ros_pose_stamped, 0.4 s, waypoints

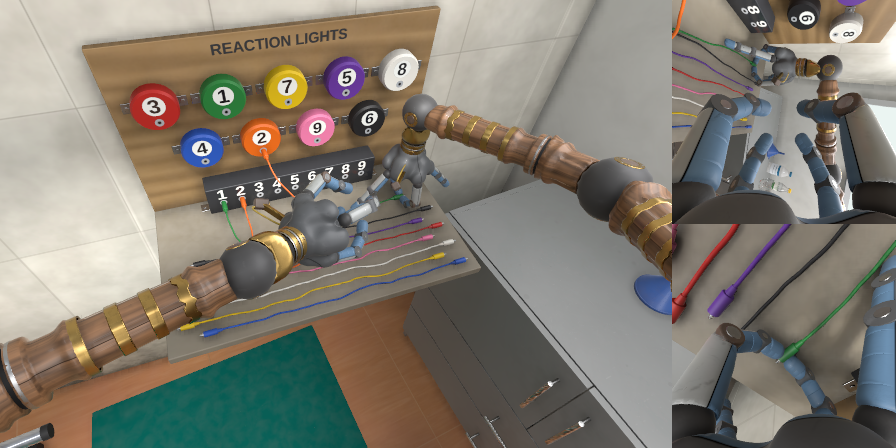R 842 -282 -1, 0 0 -100, 100 3 0, 8, tips 0 -13 161, 140 0 163, 0 14 161, -143 0 161. L 650 -47 238, 51 -79 -34, 72 18 67, 55, tips 0 37 179, 37 0 179, 0 -37 179, -37 0 179. Base. Camera 169 184 821, 60 -24 -77, -33 -94 4
right_pose: {position: {x: 0.8423, y: -0.2820, z: -0.0010}, orientation: {x: -0.696, y: -0.718, z: 0.001, w: 0.001}}
right_gripper: {position: 0.0078}
right_thumb: {thumb_x: 0.0000, thumb_y: -0.0132, thumb_z: 0.1615}
right_index: {index_x: 0.1400, index_y: 0.0000, index_z: 0.1628}
right_middle: {middle_x: -0.0005, middle_y: 0.0141, middle_z: 0.1611}
right_ring: {ring_x: -0.1426, ring_y: 0.0000, ring_z: 0.1605}
left_pose: {position: {x: 0.6503, y: -0.0467, z: 0.2382}, orientation: {x: 0.638, y: 0.513, z: -0.060, w: 0.571}}
left_gripper: {position: 0.0549}
left_thumb: {thumb_x: 0.0000, thumb_y: 0.0373, thumb_z: 0.1787}
left_index: {index_x: 0.0371, index_y: 0.0000, index_z: 0.1785}
left_middle: {middle_x: 0.0000, middle_y: -0.0371, middle_z: 0.1786}
left_ring: {ring_x: -0.0371, ring_y: 0.0001, ring_z: 0.1787}
base: {forward: 0.0000, left: 0.0000, turn_left: 0.000}

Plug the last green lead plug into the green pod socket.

right_pose: {position: {x: 0.8425, y: -0.2827, z: 0.0160}, orientation: {x: -0.696, y: -0.718, z: 0.001, w: 0.001}}
right_gripper: {position: 0.0000}
right_thumb: {thumb_x: 0.0000, thumb_y: -0.0074, thumb_z: 0.1569}
right_index: {index_x: 0.1300, index_y: 0.0000, index_z: 0.1703}
right_middle: {middle_x: -0.0004, middle_y: 0.0046, middle_z: 0.1548}
right_ring: {ring_x: -0.1294, ring_y: 0.0000, ring_z: 0.1692}
left_pose: {position: {x: 0.6503, y: -0.0468, z: 0.2384}, orientation: {x: 0.638, y: 0.513, z: -0.060, w: 0.571}}
left_gripper: {position: 0.0547}
left_thumb: {thumb_x: 0.0000, thumb_y: 0.0377, thumb_z: 0.1785}
left_index: {index_x: 0.0372, index_y: 0.0000, index_z: 0.1785}
left_middle: {middle_x: 0.0000, middle_y: -0.0372, middle_z: 0.1786}
left_ring: {ring_x: -0.0372, ring_y: 0.0001, ring_z: 0.1786}
base: {forward: 0.0006, left: -0.0001, turn_left: -0.001}
